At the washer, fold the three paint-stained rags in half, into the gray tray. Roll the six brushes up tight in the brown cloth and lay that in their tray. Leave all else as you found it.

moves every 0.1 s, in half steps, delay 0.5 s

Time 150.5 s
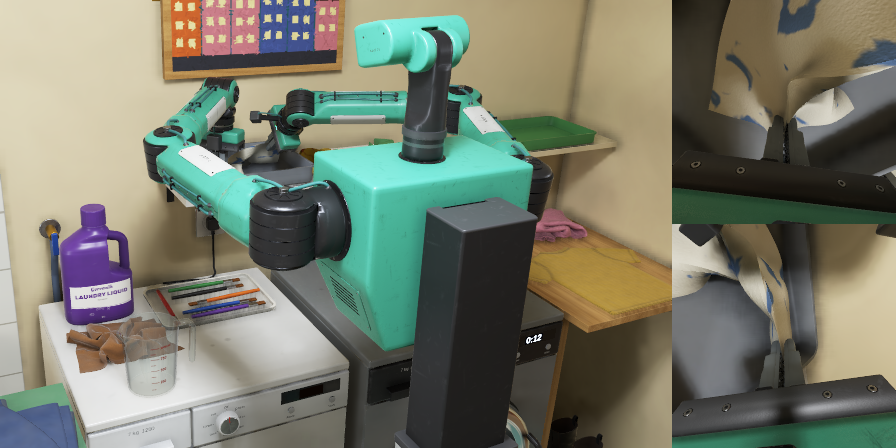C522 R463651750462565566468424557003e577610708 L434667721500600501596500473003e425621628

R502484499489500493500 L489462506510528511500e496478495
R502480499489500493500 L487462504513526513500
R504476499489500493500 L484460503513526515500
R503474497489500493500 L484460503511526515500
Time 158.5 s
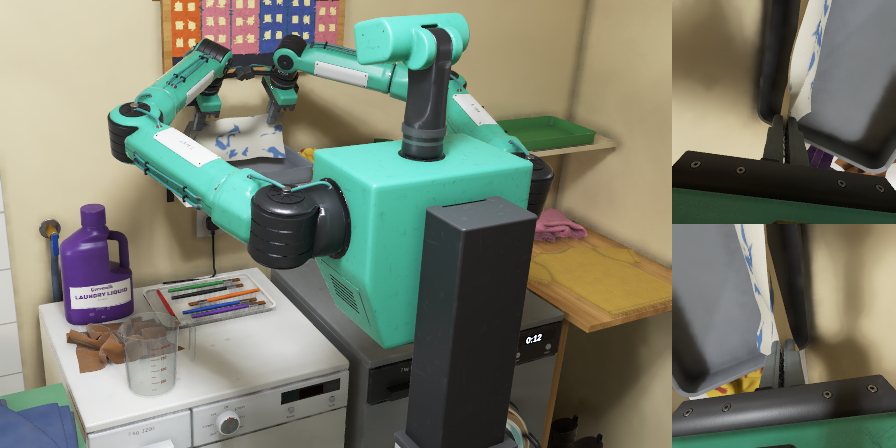C522 R463635752475587543457450575003e566601703 L419636727475587543543550425003e412607614

R492516513516500510500 L492518513515500508500
R499524503511500507500e503516503 L499522503508500506500
R504526494e505514503 L504524492506500504500
R510524491505500503500e505512503 L507526489e494512496
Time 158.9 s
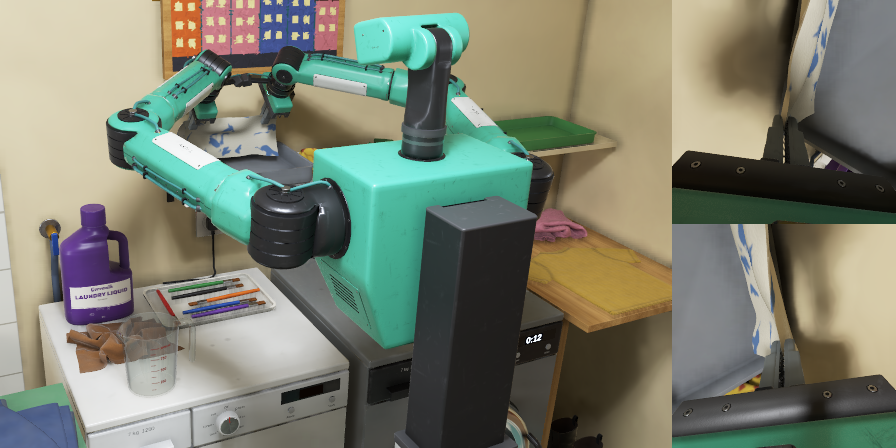C522 R458637760468576557462435566003e565604704 L414637734467576557537566434003e411610613

R512522484 L509522482503500501500
R514518479 L512516479
R517514476 L515516474
R517514474 L515514474
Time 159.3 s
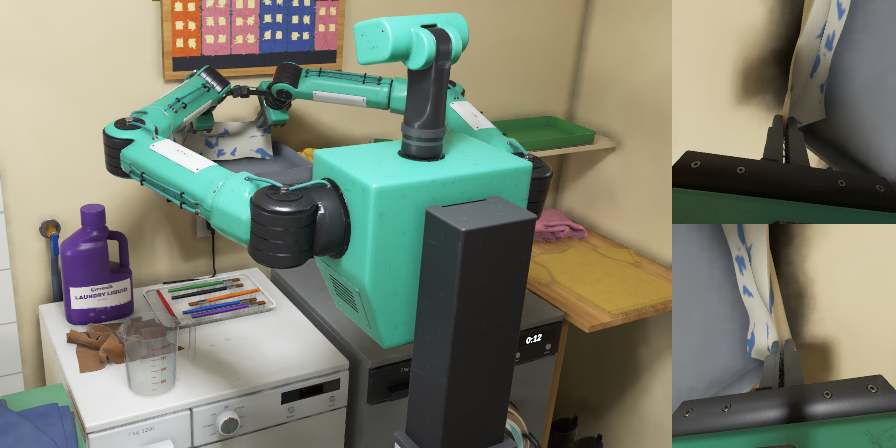C522 R455641763463566565467425557003e566607705 L411641738463566565533575442003e410614612

R517514474 L514514472
R517514474 L516514472
R517514474 L516514472
R517514474 L515514474
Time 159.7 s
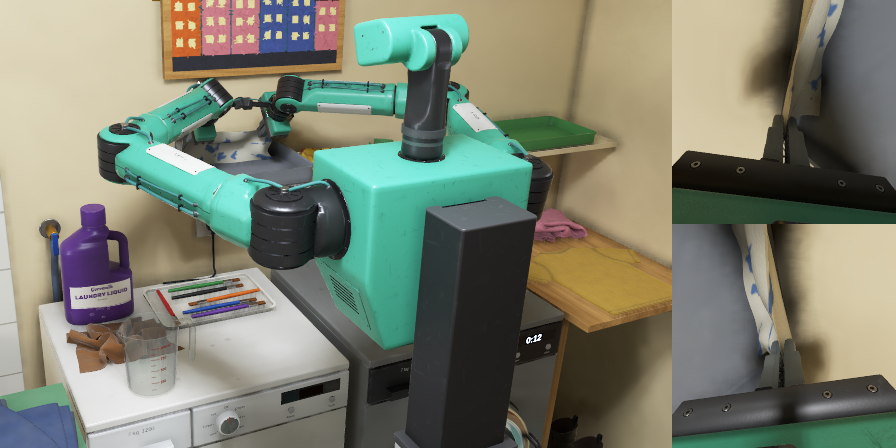C522 R457646760462564567468423556003e570608706 L413646735462564566532577444003e407616610

R517514474 L515516474
R517516476497502499500 L515516474
R515518476 L515518474497498499500
R514520477497500497500 L514520477495498497500
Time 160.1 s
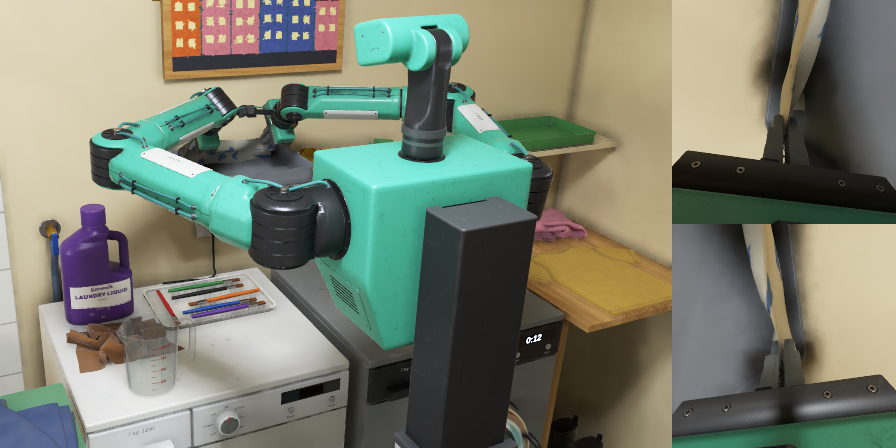C522 R460650755462564567468423556003e573609707 L416650730462564566532577444003e405618606

R514522477497500497500 L514522477495500497500e496504495
R514522479495500497500 L514522477495500497500e499502496
R514520479495500497500e504506501 L512522477495500497500
R515520481 L512520479495500497500
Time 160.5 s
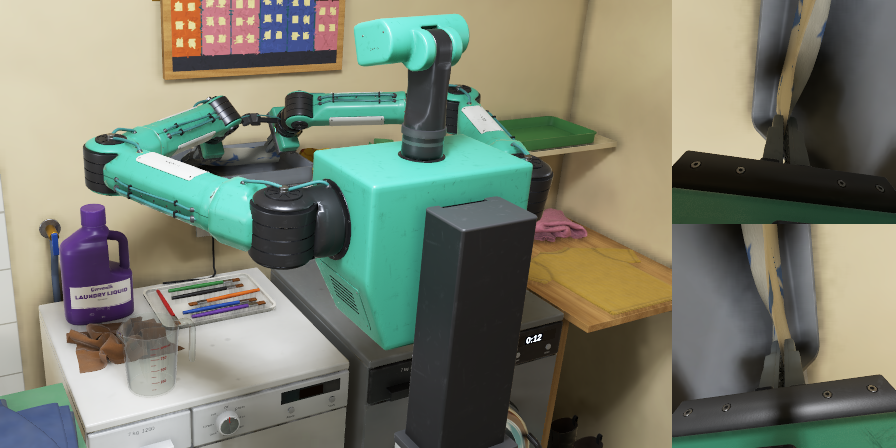C522 R463653750463565566468424556003e577610708 L419653725462564566532577444003e402620603

R510510486497500499500 L508510485
R508514487 L506512487497500499500
hold
hold
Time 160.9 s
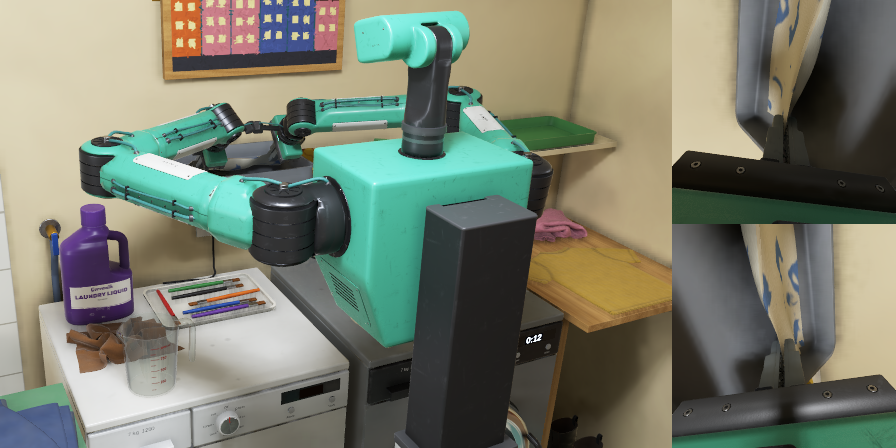C522 R465658745464567564467426558003e578612708 L421658720463567564533574442003e401620601

L501498497
hold
R503498497500500500510 L501498497501500502510
R503498497500500500504 L501498497501500502504
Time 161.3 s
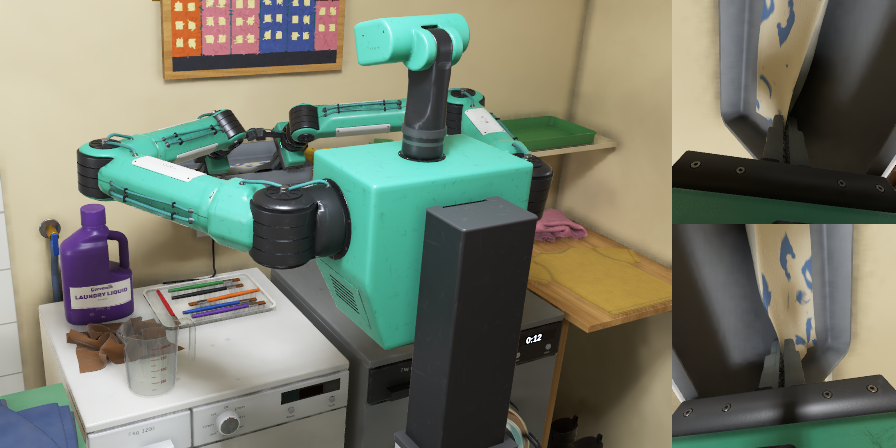C522 R467662742464569563465428560003e579613709 L423662717464569563535572440003e401621600

R501498497 L503498497500500500504
hold
R501498497500500500514 L504498499500500500510
hold
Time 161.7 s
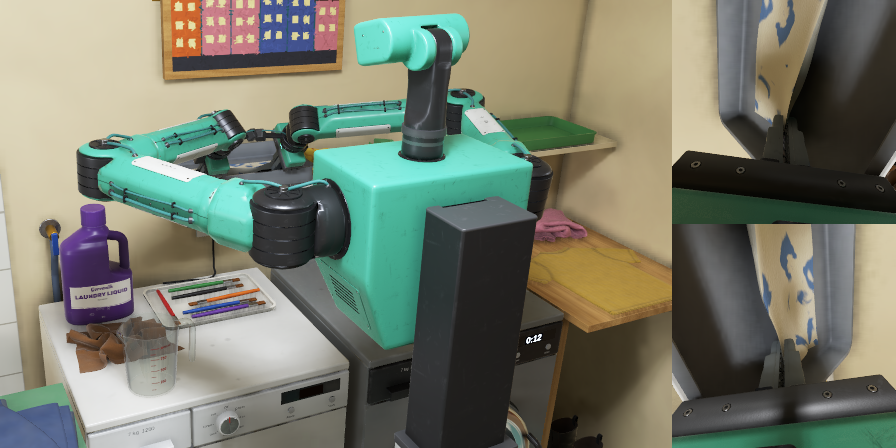C522 R467662742464569563465428560004e579613709 L423662717464570562535572440003e400621600

R503496495500500500506 L503498497
R505490490 L505492490
R508484485 L510484484
R510480480 L512478479
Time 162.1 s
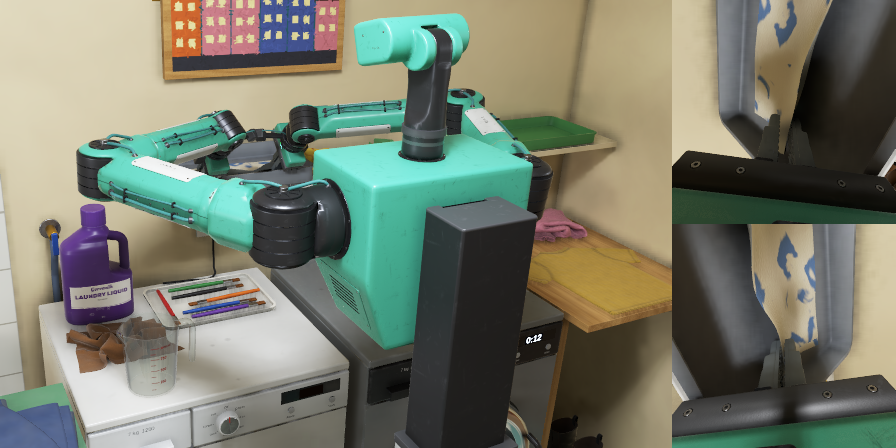C522 R467662742464569563465428560004e580613709 L423662717464569562534572440018e400621600

R514476479 L514476479
R514476479 L514476479
R514476479 L514476479500498500503
R514474479 L514474477
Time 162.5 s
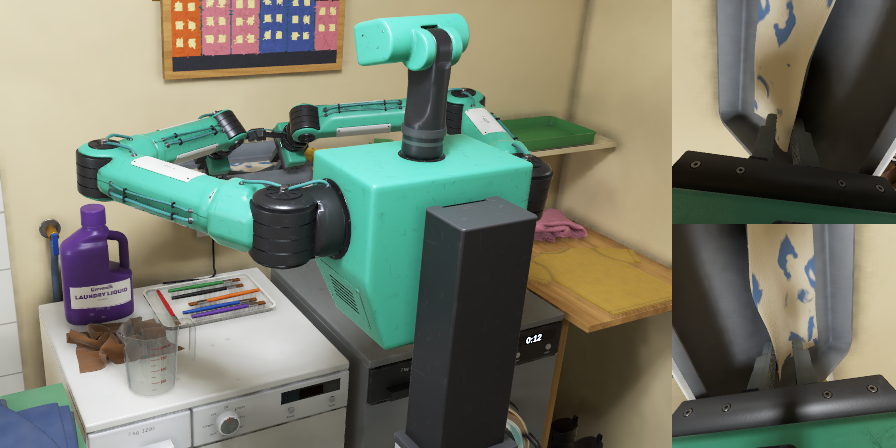C522 R468661741464570562465428560020e580612709 L424661716464569562534572440018e400621600

R517470480497500499509 L516470478497500499507
R521456481492500494500 L519458479492500496500
R526444483487500492508e511464494 L524444482487500492509
R531436486482500491500 L526436483482500491500
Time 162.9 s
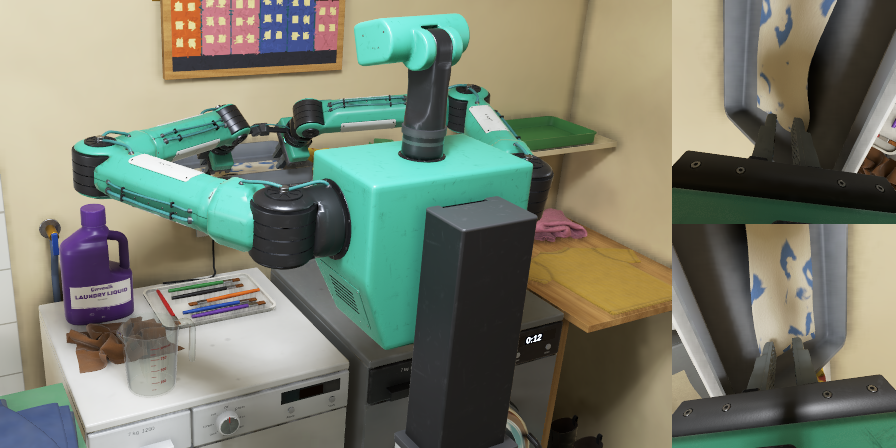C522 R470657737465570563465428560020e582610709 L426657712464569562534572440019e399619598

R533434485482500489509 L528434483480500490508
R533432485482500489500 L528432483482500489500
R529434486482500489504 L526434483482500489505
R524446488485500492500 L520446485485500492500
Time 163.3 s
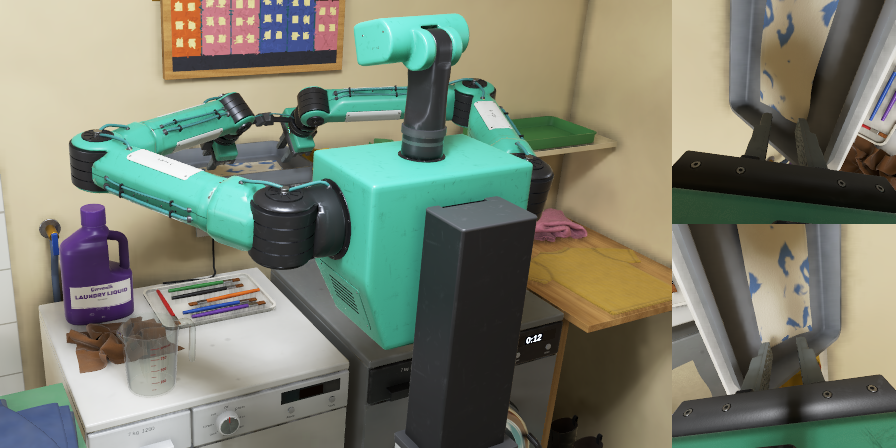C522 R474649733466573560463431563037e585606708 L430649708465572560536569437037e399616597

R518462490490500495500 L515462489490500495500
R511480494 L508480493495500497500
R503492497497500499500
L501498497
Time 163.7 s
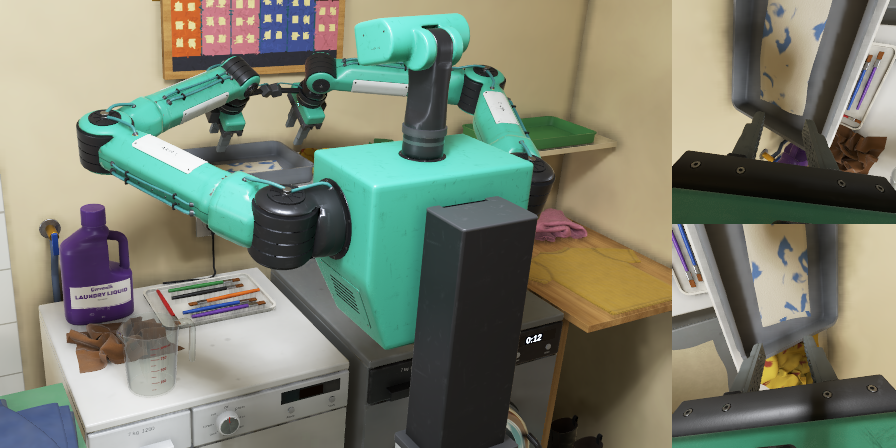C522 R480635730472582549459443571050e588598707 L435635705472582549541557429050e402607600

R501498497
B500499500
B499491500
B497477500
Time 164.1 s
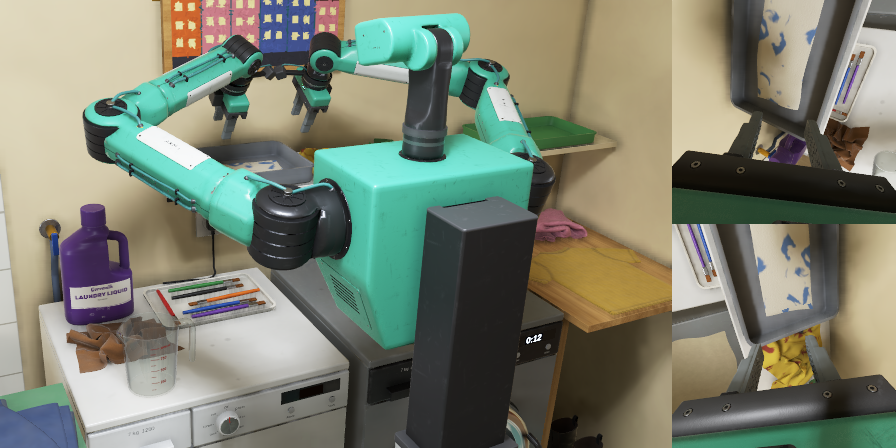C522 R483629729475586544457450575050e589595706 L438629703475586543543550425050e404603602

B495461500
B494451500
B494447499
R506498500500500500500 B494451499
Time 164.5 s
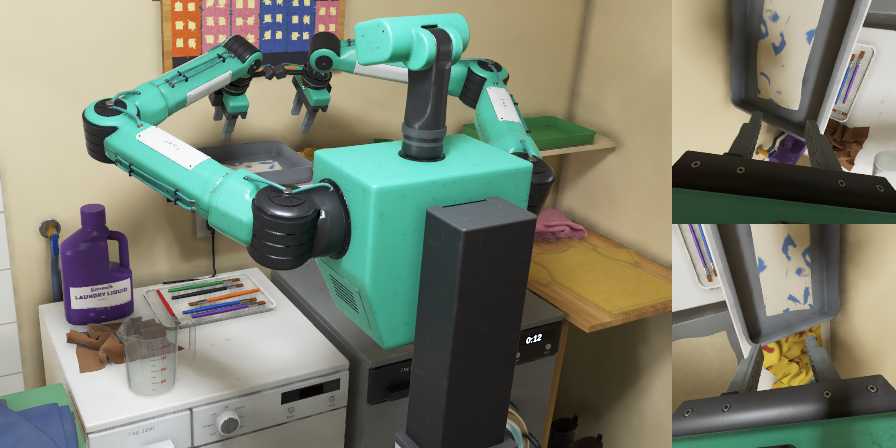C522 R483629729475587543457450575050e589595706 L438629703475586544543550425050e405603602

B496461499
B497477500
hold
hold
